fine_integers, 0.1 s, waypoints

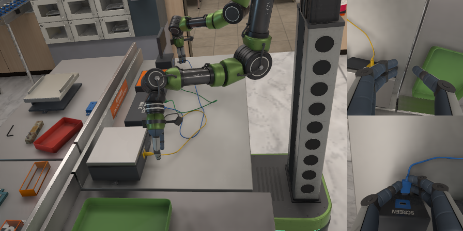R 498 -446 47, -5 5 -100, -25 97 6, 12, tips 0 -13 145, 12 14 146, -12 16 147. L 455 473 155, 9 2 -100, -15 99 0, 30, tips 0 24 145, 12 -23 146, -12 -23 147. Base. Camera 186 1295 866, 19 -81 -56, -98 -14 -14
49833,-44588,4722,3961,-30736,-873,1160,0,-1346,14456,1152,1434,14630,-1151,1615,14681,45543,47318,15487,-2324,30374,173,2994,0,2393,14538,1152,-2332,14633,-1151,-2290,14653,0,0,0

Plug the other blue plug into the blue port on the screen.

52387,-44481,4693,3887,-30901,-821,39,0,-93,13966,1152,355,14239,-1152,501,14262,45584,47333,15463,-2323,30378,164,2994,0,2457,14544,1151,-2288,14639,-1152,-2248,14656,27,8,2
